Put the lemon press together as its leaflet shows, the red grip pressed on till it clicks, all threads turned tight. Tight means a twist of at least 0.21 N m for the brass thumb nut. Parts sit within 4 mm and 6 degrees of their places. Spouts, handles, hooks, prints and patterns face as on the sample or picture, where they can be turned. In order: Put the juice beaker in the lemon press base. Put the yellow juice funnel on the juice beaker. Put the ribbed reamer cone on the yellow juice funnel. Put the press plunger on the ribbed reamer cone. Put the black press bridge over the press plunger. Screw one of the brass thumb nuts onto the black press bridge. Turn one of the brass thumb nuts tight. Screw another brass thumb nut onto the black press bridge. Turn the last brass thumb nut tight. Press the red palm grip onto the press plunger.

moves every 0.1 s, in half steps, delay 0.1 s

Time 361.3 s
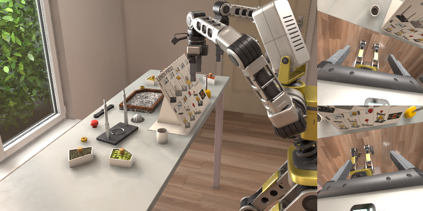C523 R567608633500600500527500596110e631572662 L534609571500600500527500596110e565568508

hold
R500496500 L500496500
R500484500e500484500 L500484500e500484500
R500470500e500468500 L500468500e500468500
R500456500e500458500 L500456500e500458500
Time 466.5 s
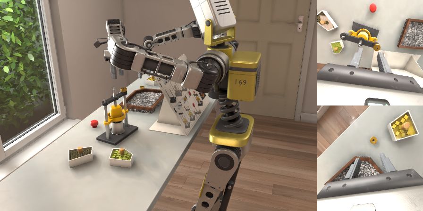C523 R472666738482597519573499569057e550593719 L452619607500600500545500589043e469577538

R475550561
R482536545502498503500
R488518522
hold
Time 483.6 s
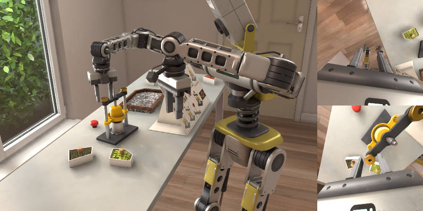C523 R439637584500600500575500566043e477586646 L510611487500600500450500587043e577572465

R500500500500388500500
R500502500500388500500
R500500500500388500500e500498500
R500500500500388500500
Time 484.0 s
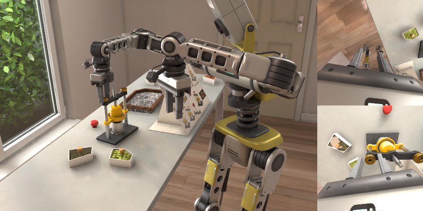C523 R439638584500600500512500599043e476587646 L510611487500600500450500587043e577572465

R500498500500388500500
R500502500501388502500
R500500500501412502500
R500500500500456500500
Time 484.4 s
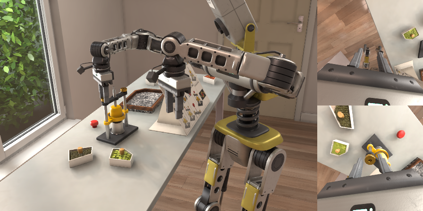C523 R439638584499600500437500578043e476588646 L510611487500600500450500587043e577572465

R500500500500488500500
hold
hold
R500500500500500500460
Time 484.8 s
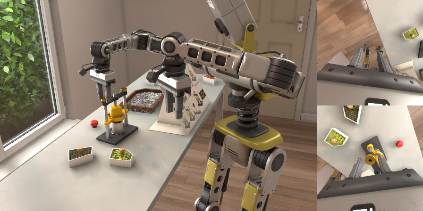C523 R439638584499600500429500570043e476588646 L510611487500600500450500587043e577572465

R500500500500500500460
R500500500500500500471
hold
R500500500500526500500
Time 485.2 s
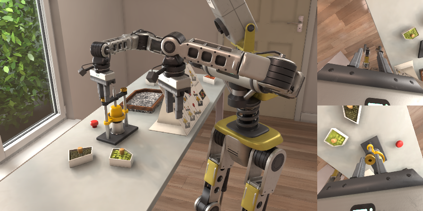C523 R439638584499600500429500570029e476588646 L510611487500600500450500587043e577572465

R500500500500568500500e501492497
R500500500500600500500
R500500500499612498500
R500500500499614498500
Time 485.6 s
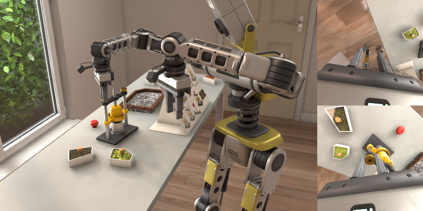C523 R439638584499600500484500599029e476587646 L510611487500600500450500587043e577572465

R500500500499612498500e502490499
R500500500500612500500
R500500500500612500500
R500500500500612500500
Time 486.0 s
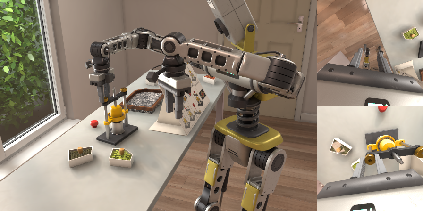C523 R439638584500600500562500579029e477586646 L510611487500600500450500587043e577572465

R500500500498614501500
R500500500498614501500e501496502
R500500500500612500500
R500500500500612500500
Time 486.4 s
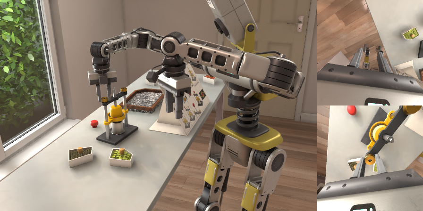C523 R439638584500600500600500508029e477586646 L510611487500600500450500587043e577572465

R500500500500614500500e503492501
R500500500500614500500
R500500500500612500500
R500500500500612500500
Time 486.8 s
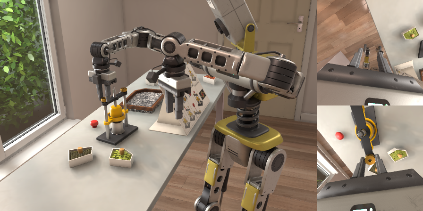C523 R439638584500600500573500432029e477585646 L510611487500600500450500587043e577572465

R500500500500612500500e503492501
R500500500498614501500
R500500500498614501500
R500500500500612500500
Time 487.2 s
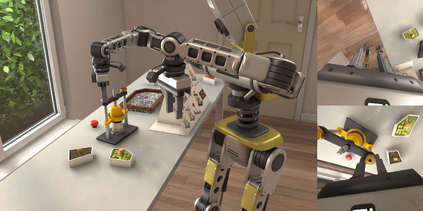C523 R439638584500600500499500400029e477584646 L510611487500600500450500587043e577572465

R500500500500612500500e502492499
R500500500500614500500
R500500500500614500500
R500500500498612501500
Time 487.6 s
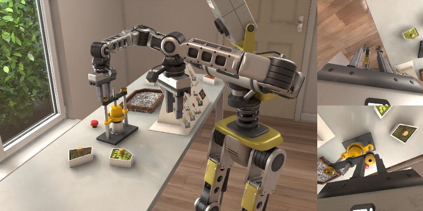C523 R439638584500600500426500433029e477582645 L510611487500600500450500587043e577572465

R500500500498612501500e503490501
R500500500498614501500
R500500500498614501500
R500500500500588500500
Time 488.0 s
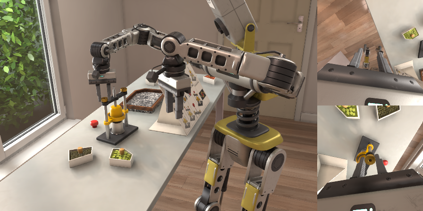C523 R439638584500600500400500509029e478581645 L510611487500600500450500587043e577572465

R500500500500544500500
hold
hold
R500500500500500500514
